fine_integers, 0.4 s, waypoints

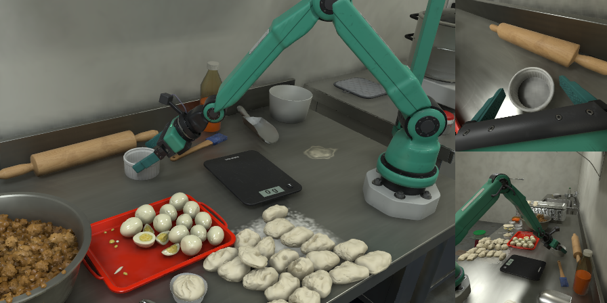R 630 30 49, 76 4 -65, 4 -100 0, 110. Camera 325 1003 619, 9 -87 -48, -99 -14 7
62974,2994,4897,-28342,-616,-13031,11000

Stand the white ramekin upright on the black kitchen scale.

64312,3087,3674,-28371,-616,-13015,11000
